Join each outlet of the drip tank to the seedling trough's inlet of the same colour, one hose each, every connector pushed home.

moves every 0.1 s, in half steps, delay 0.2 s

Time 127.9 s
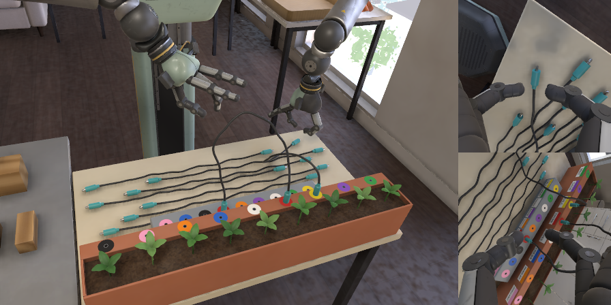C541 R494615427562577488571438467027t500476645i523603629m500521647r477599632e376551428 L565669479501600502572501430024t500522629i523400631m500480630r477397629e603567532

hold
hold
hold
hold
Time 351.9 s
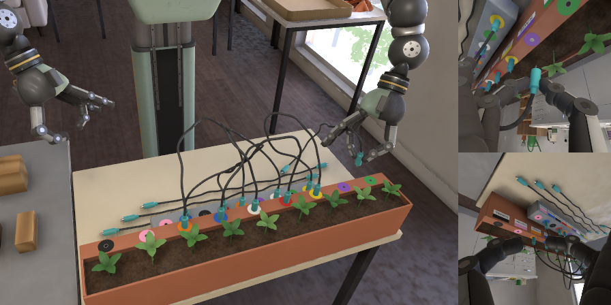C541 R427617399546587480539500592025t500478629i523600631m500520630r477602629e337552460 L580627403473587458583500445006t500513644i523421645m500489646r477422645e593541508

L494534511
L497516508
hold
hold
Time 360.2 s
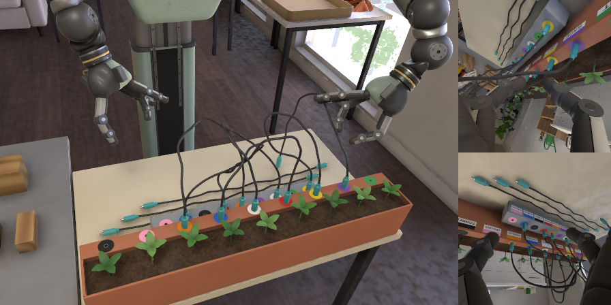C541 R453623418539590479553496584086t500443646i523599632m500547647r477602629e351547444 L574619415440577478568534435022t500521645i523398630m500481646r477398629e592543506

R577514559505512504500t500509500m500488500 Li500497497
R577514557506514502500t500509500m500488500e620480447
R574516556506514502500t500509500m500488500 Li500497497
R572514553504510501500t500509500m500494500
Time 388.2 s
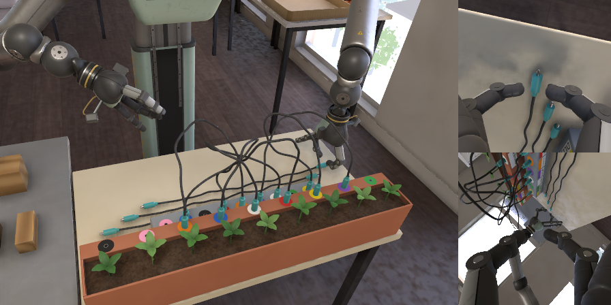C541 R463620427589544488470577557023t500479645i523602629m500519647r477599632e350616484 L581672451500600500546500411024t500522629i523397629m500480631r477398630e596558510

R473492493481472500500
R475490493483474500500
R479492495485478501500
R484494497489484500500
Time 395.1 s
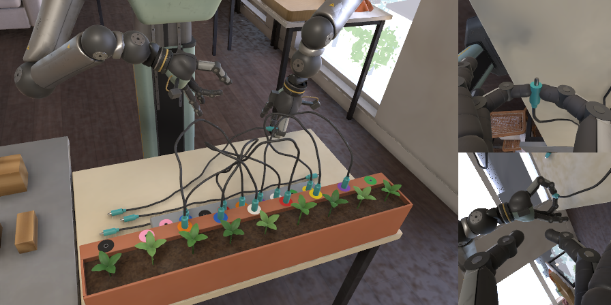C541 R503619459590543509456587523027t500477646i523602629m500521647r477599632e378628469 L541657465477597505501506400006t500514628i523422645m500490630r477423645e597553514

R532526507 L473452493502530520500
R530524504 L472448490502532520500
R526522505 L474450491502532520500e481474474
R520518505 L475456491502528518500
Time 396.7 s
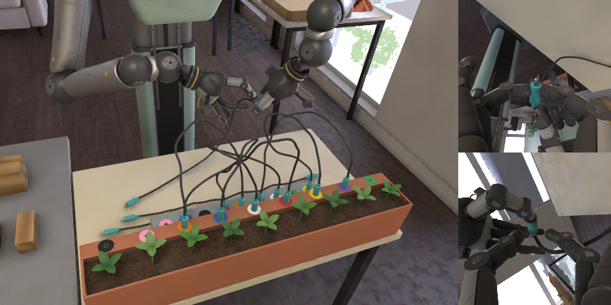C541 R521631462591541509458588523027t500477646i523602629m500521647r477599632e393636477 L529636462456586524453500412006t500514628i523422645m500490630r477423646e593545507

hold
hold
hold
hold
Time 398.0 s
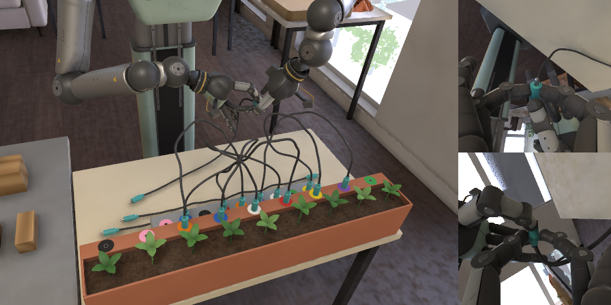C541 R525633462591540509459589522012t500484646i523603629m500513647r477599633e396637478 L529636462456586524453500412006t500514628i523422645m500490630r477423646e593545507

R497498501t500516494i500496504m500481491r500499500
Rt500519492i500492506m500476487r500496503
Ri500492506r500494505
Ri500494505r500494505 L499498502
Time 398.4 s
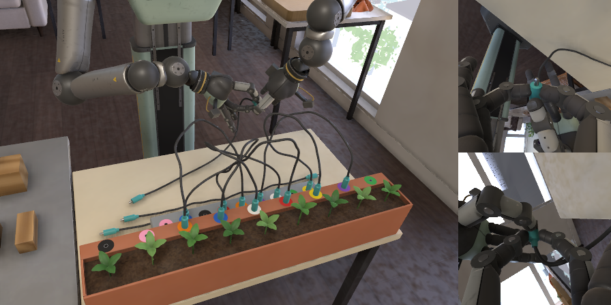C541 R525633462591540509459589522009t500485645i523602630m500512647r477599632e396637478 L529636462456586524453500412006t500514628i523422645m500490630r477423646e593545507

Ri500493505r500493505
hold
Rt500521490i500494504m500471484 Lt500488493m500520487
Rt500530483i500494504m500460473r500496502 Lt500496498m500507497
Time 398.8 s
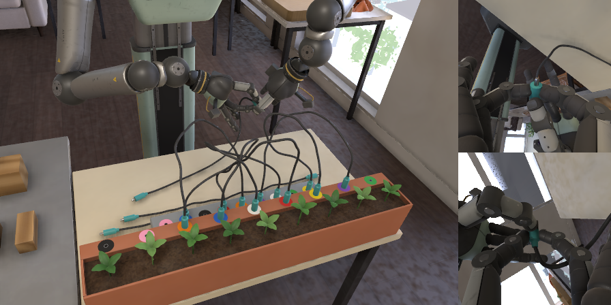C541 R525633462591540509459589522008t500486645i523594636m500511646r477592638e396637478 L529636462456587524453500412006t500514628i523422645m500490630r477423646e593545507

Rt500531482i500494504m500459471r500495503 Lt500501500m500501500
Rm500459470r500495503 Lm500500499
Rr500495503 Lt500501499m500500499
Lm500500499
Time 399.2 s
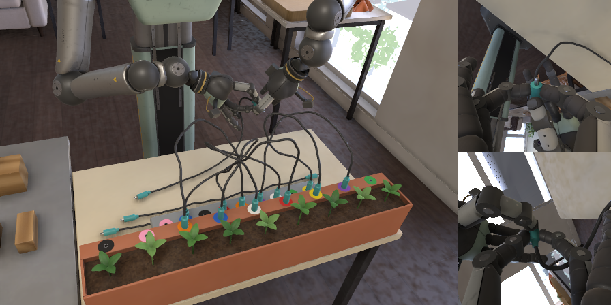C541 R525633462591540509459589522007t500487645i523587641m500511646r477587641e396637478 L529636462456587524453500412008t500515629i523422645m500489631r477423646e593545507

Lt500503499m500497499
Lt500507500i500491495m500491499r500490495
Lt500508501i500483491m500491500r500485492
Lt500505501i500483490m500494501r500484491
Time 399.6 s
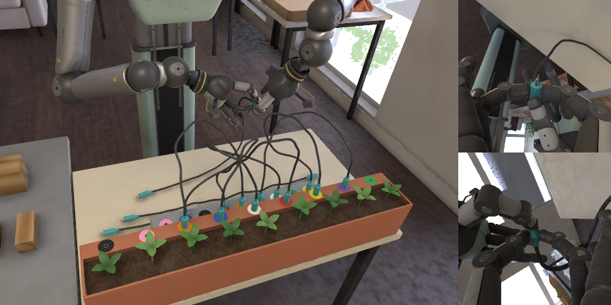C541 R525633462591540509459589522007t500487645i523585642m500511646r477582644e396637478 L529636462456586524453500412012t500517628i523422645m500488630r477423646e593545507

Lt500501501i500487491r500487491
Lt500498500i500491493r500490492
Lt500498500i500493494r500491493
Li500495496
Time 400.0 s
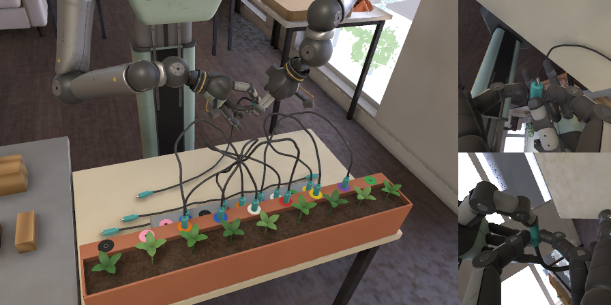C541 R525633462591540509459589522007t500487645i523584643m500512646r477582644e396637478 L529636462456586524453500412026t500524629i523405636m500480631r477407637e593545507

Lr500496497
L499498502
L503496499
L510494495
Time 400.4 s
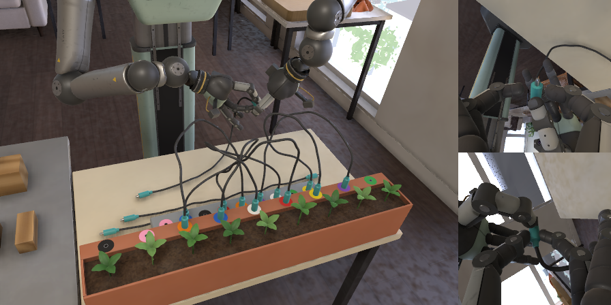C541 R525633462591540509459589522007t500487645i523584643m500512646r477582644e396637478 L529636462456586524453500412024t500522629i523398629m500480631r477397629e593545507

L519488494
R497498503 L534482495
R492494504502502501500e501502504 L550478496
R481490500504506501500e492500504 L568472505
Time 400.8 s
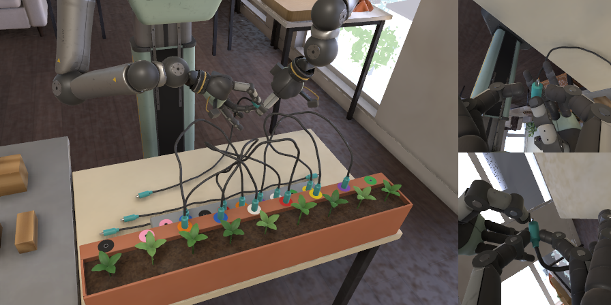C541 R525633462591540509459589522007t500487645i523584643m500512646r477582644e395637478 L534634461456586524453500412024t500522629i523398629m500480631r477397629e593543508

R469486491509510503500e482496498 L578470513500498500500
R452482475518520509500e472490488 L579470517501490498500
R439478462526528511500e468484476 L569474514501480498500
R432474453530534513500e466478465 L554480509500468500500
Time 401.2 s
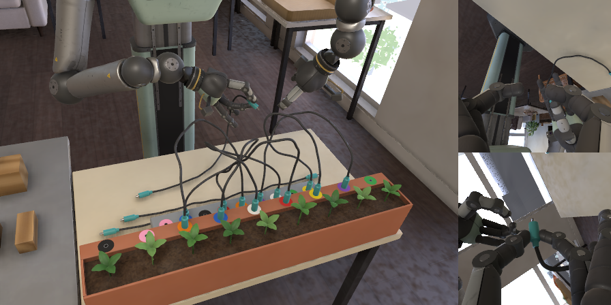C541 R518630460591542504459585533007t500487645i523584643m500512646r477582644e392637478 L550628463455587522456500410024t500522629i523398629m500480631r477397629e597539517

R428474447531536513500e468470453 L542486502500458500500
R428472445531536513500e463456436 L536486500501452498500
R430474446533536516500e448428414 L532486501501450498500
R428474445533536516500e433400402 L532486501500450500500
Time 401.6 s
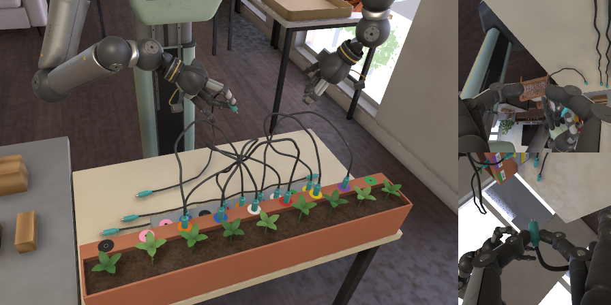C541 R505626450586550494462572558007t500487645i523584643m500512646r477582644e386633472 L560625463451586510480500402024t500522629i523398629m500480631r477397629e601541527

R428474445533536514500e429386412 L532488501500450500500
R427478442531534513500e430382429 L532488501500450500500
R425480435530532513500e435386450 L532486501498450499500
R425486431528530512500e446410473 L532488501499450497500
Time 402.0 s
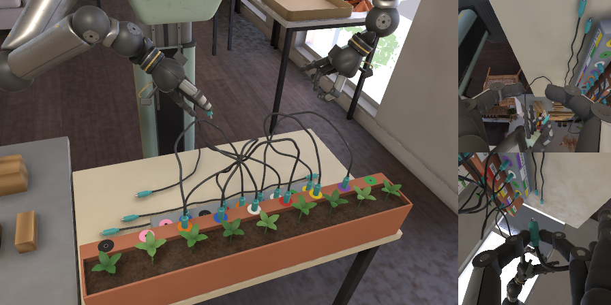C541 R490621437577563485474551582007t500487645i523584643m500512646r477582644e372613453 L567623463451587491518501402024t500522629i523398629m500480631r477397629e604544541

R423490428528528512500e454422486 L530486500500450500500
R423494428526528511500e460424492 L530486500500450500500
R424494427526528511500e466430494 L532488501500450500500
R424494427526528511500e477438494 L530488500500450500500
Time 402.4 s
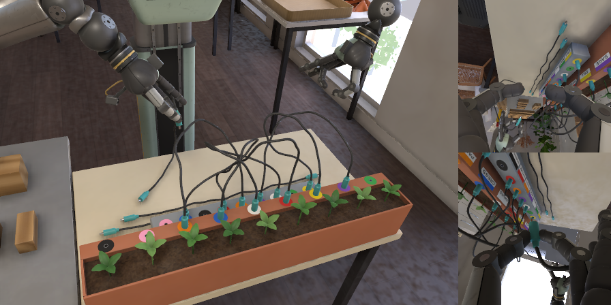C541 R474618421566573483490531595007t500487645i523584643m500512646r477582644e359592446 L575620462457587474553500415024t500522629i523398629m500480631r477397629e606549555

R424494427525528513500e484442492 L530488500500450500500
R427494425523526512500e494440487 L530488500501452498500
R434494424522524510500e501448485 L525488500501458498500
R454494420518520509500e517458476 L517490500498468499500
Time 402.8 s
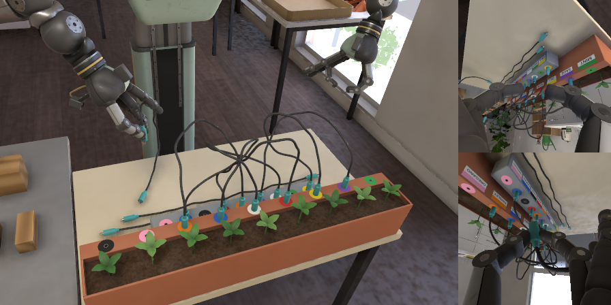C541 R455617402555582485511510599007t500487645i523584643m500512646r477582644e353574444 L583618462472587459584501445024t500522629i523398629m500480631r477397629e605552566

R477496414514516507500e537458462 L511494500498478499500
R507500409507508505500e552460455 L506498500500490500500
R527502406501504503500e567468449
R536502404e577470449
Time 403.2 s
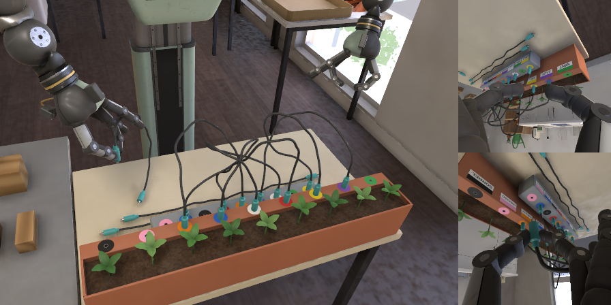C541 R449617385550586488522500597007t500487645i523584643m500512646r477582644e356567440 L586616461480587454592500460024t500522629i523398629m500480631r477397629e604553568

R540502406e585474451
R542508417
R543520437
R543538468
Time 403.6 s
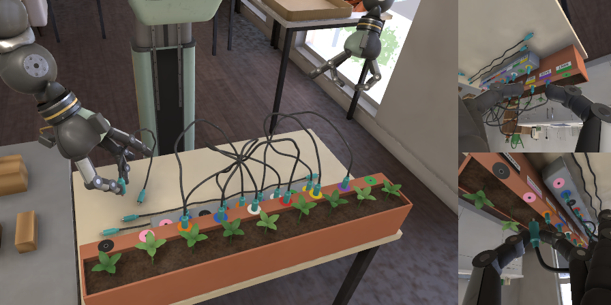C541 R457618364549586488523500597007t500487645i523584643m500512646r477582644e372560430 L586617461480587454592500461024t500522629i523398629m500480631r477397629e604553568

R539556497
R525564513
R510564519
R501548515
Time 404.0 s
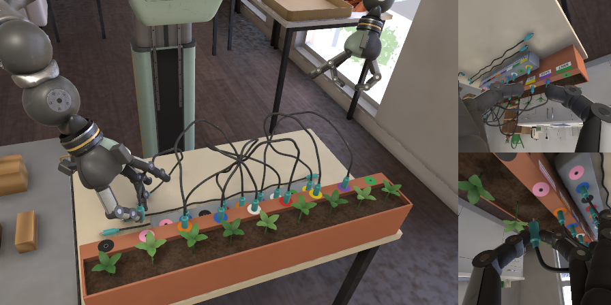C541 R467629359549587488523501597007t500487645i523584643m500512646r477582644e385564425 L586617461480587454592500460024t500522629i523398629m500480631r477397629e604553568

R499530510
R498514506
hold
hold
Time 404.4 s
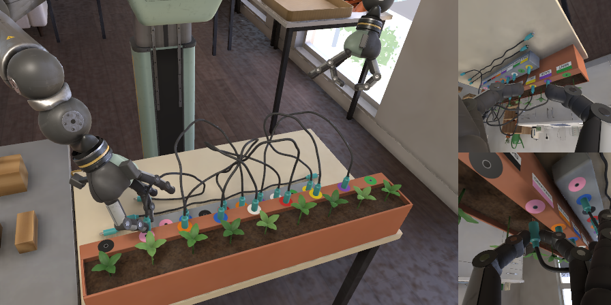C541 R467637361549586487524501597007t500487645i523584643m500512646r477582644e384568426 L586617461480587454592500460024t500522629i523398629m500480631r477397629e604553568

hold
hold
hold
hold
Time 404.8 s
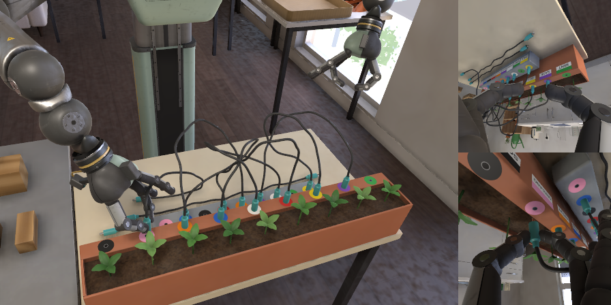C541 R467637361549586487523501597007t500487645i523584643m500512646r477582644e384568426 L586617461480587454592500460024t500522629i523398629m500480631r477397629e604553568

hold
hold
hold
hold
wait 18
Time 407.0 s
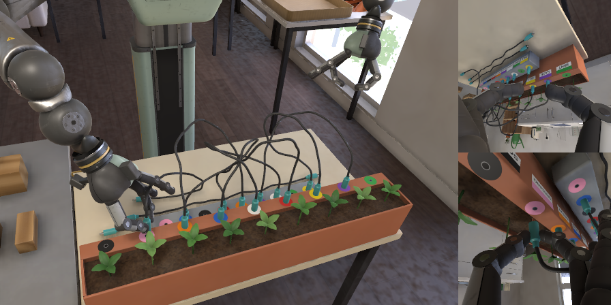C541 R467637361549586487523501597007t500487645i523584643m500512646r477582644e384568426 L586617461480587454592500460024t500522629i523398629m500480631r477397629e604553568

hold
hold
hold
hold
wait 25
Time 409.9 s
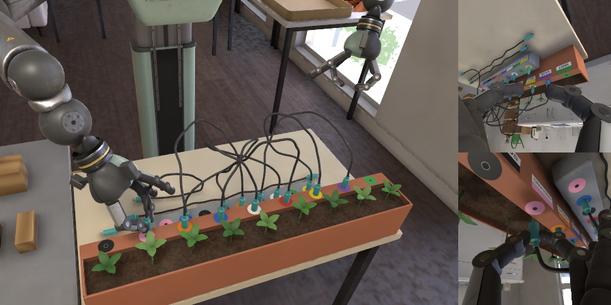C541 R467637361549586487523501597007t500487645i523584643m500512646r477582644e384568426 L586617461480587454592500460024t500522629i523398629m500480631r477397629e604553568

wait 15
R497502503503500497500
R495506502506500494500
R492508504506500494500
R492508504506500494500
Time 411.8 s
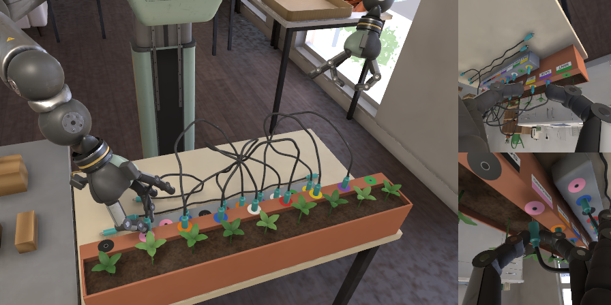C541 R467638361550586489523499597007t500487645i523584643m500512646r477582644e384569426 L586617461480587454592500460024t500522629i523398629m500480631r477397629e604553568

R492508504506498494500
R495510502506498496500
R497510503
R497508501
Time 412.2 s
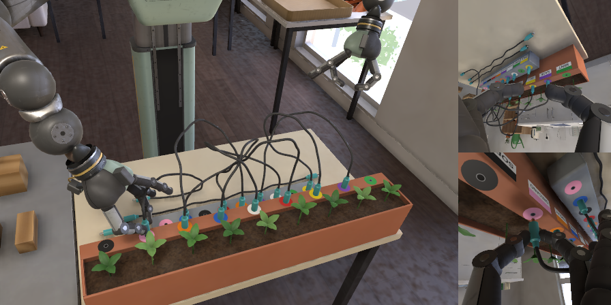C541 R466640361553584493523494597007t500487645i523584643m500512646r477582644e384570426 L586617461480587454592500460024t500522629i523398629m500480631r477397629e604553568

R497506501
R499508502
R497510501
R497512503
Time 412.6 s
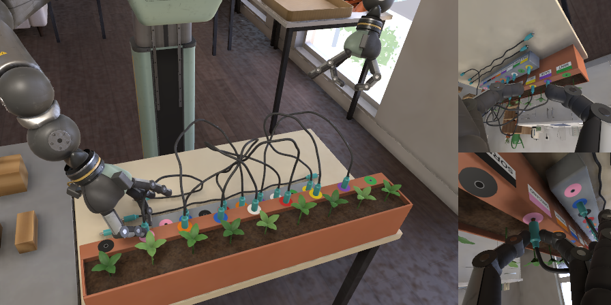C541 R466641361554584494522492597007t500487645i523584643m500512646r477582644e385571426 L586617461480587454592500460024t500522629i523398629m500480631r477397629e604553568

hold
hold
hold
R499510502
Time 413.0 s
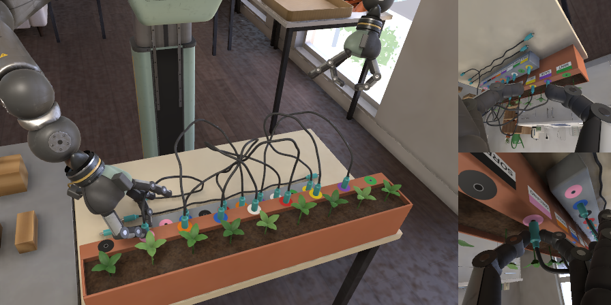C541 R466642361554584494522493597007t500488644i523584643m500512646r477582644e385571426 L586617461480587454592500460024t500522629i523398629m500480631r477397629e604553568

R499516502
R497520501
R497520503
R497522503
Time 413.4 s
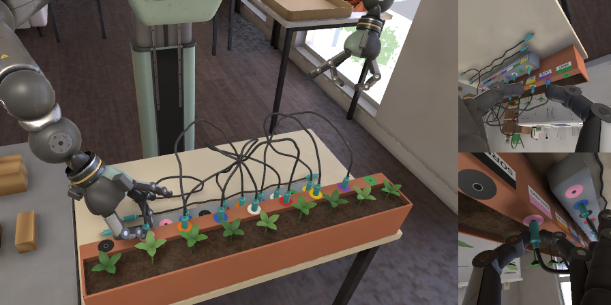C541 R466643361555584494522493597007t500488644i523584643m500512646r477582644e385571426 L586617462480587454592500460024t500522629i523398629m500480631r477397629e604553568

R497518501
R497518503
R497522503
hold
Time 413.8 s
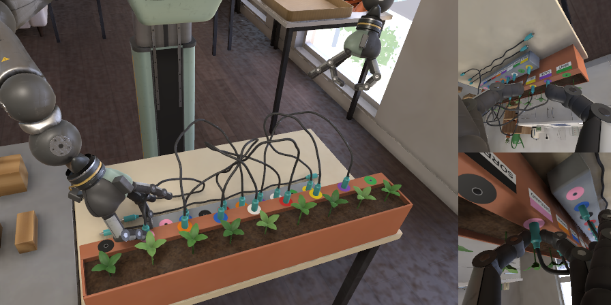C541 R466644361555584494522493597006t500488644i523584643m500512646r477582644e385572426 L586617462480587454592500460024t500522629i523398629m500480631r477397629e604553568

hold
R497508501t500528484i500501499m500458472
R497512503t500520490i500505497m500467481r500505497 L498498499
R497510503t500504497i500510494m500488494r500514491
R497502503t500492501i500511492m500504500r500515490
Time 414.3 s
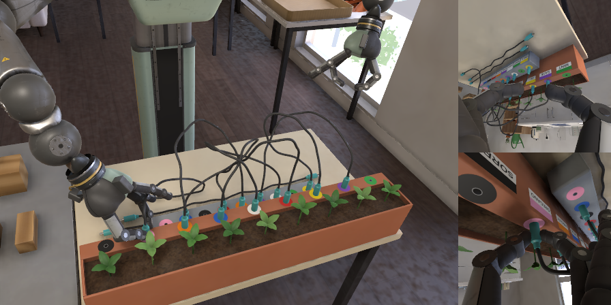C541 R466644361554584494522493597007t500488644i523584643m500513646r477582644e385572426 L586617461480587454592500460024t500522629i523398629m500480631r477397629e604553568

R497500503t500491501i500514489m500507501r500513491
R497496503t500491501m500507501r500512490
R495490502t500494501i500510491r500511490
R492484504t500498500i500504496m500502500r500505495
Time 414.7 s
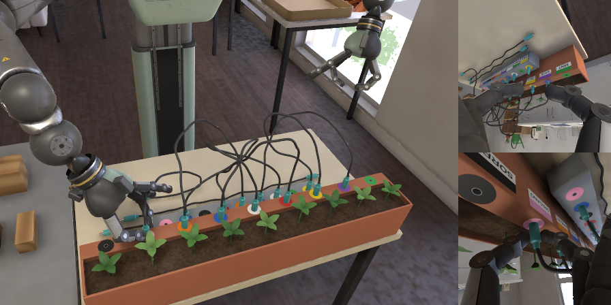C541 R466644361554584494522492597014t500484644i523594637m500516646r477596635e385572426 L586617461480587454592500460024t500522629i523398629m500480631r477397629e604553568

R485478505i500502498m500499500r500502498
R479470505i500504497m500499500
R471458505i500504496r500502498
R465446504i500502498
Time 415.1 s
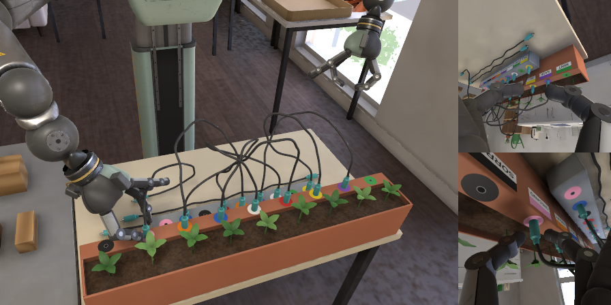C541 R464641361554584494523492597023t500479645i523600632m500520647r477602630e383571426 L586616461480587454592500460024t500522629i523398629m500480631r477397629e604553569

R459438507
R457436508
R457434508
R461440508
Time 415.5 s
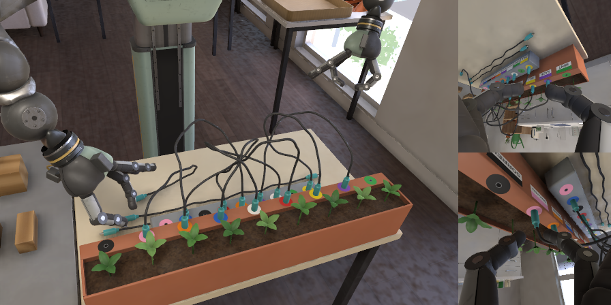C541 R457631362554584494523493597022t500479645i523603629m500519647r477601630e377566428 L586616461480587454592500460024t500522629i523398629m500480631r477397629e604553568

R468454506
R480468503e494478500
R490486503e498480499
R497494501e503490497
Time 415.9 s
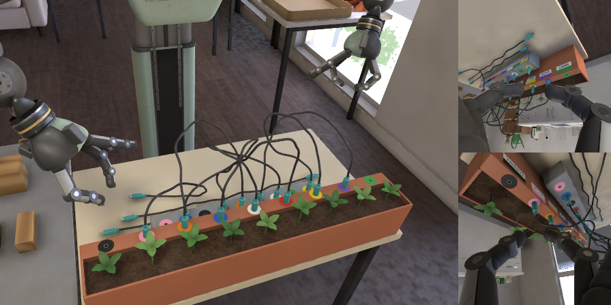C541 R449617363554584494523492597022t500479645i523602629m500519647r477601630e371560430 L586616461480587454592500460024t500522629i523398629m500480631r477397629e604553568

Re506500496
hold
hold
R493498514
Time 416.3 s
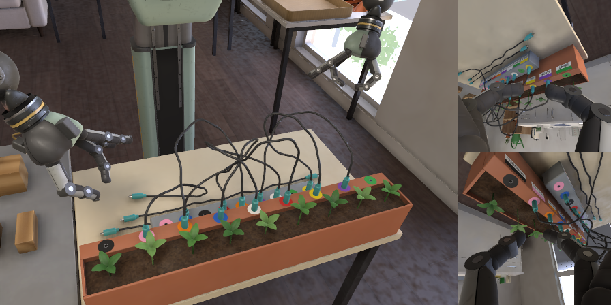C541 R448616363554584494522492597022t500479645i523602629m500519647r477601630e371558430 L586616461480587454592500460024t500522629i523398629m500480631r477397629e604553568

R486496527
R474492544
R466490560
R460490573
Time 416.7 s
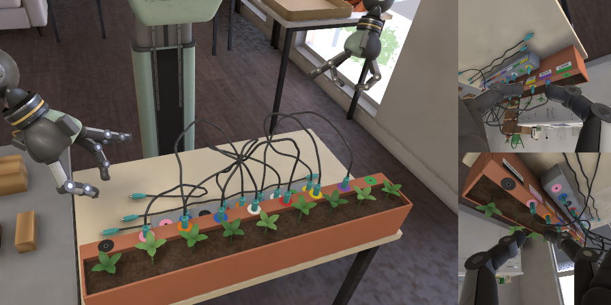C541 R447616366554584494522492597022t500479645i523602629m500519647r477601630e368559432 L586617461480587454592500460024t500522629i523398629m500480631r477397629e604553568

R458490578500500500500
R456490582
R459490581
R461490575
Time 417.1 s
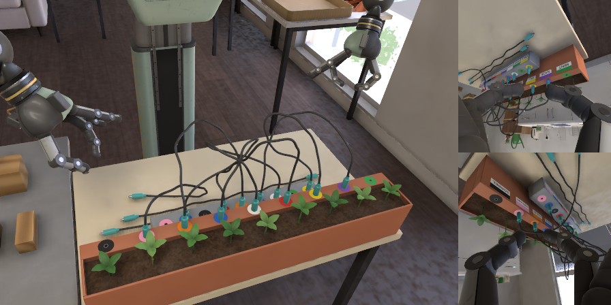C541 R437614383554584493523493597022t500479645i523602629m500519647r477601630e349560445 L586616461480587454592500460024t500522629i523398629m500480631r477397629e604553568

R466490566
R474494550
R483496530
R492498516
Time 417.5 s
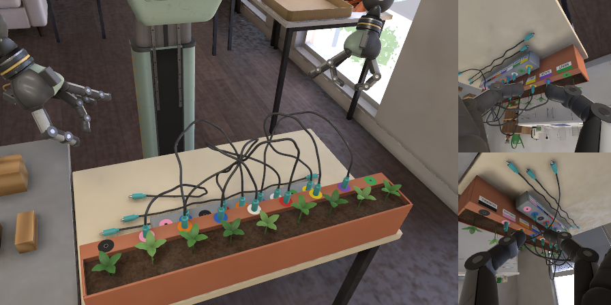C541 R429612398554584494523493597022t500479645i523602629m500519647r477601630e339559456 L586616461480587454592500460024t500522629i523398629m500480631r477397629e604553568

hold
hold
hold
hold
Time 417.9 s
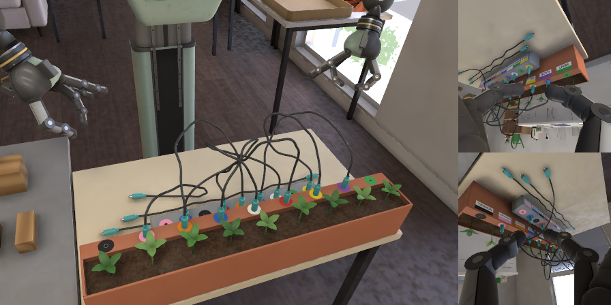C541 R428612400554584494523492597022t500479645i523602629m500519647r477601630e338558458 L586617461480587454592500460024t500522629i523398629m500480631r477397629e604553568

Lt500506507m500494506
Lt500520515m500478515
Lt500540517m500459516
Lt500545511m500454509
hold
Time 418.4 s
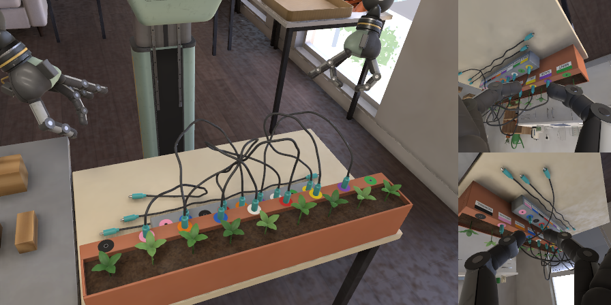C541 R428612401554584494523492597022t500479645i523602629m500519647r477601630e338558458 L586616461480587454592500460046t500531639i523398629m500467642r477397629e604553568

Lt500520499m500483498
Lt500511498
hold
Lt500503499
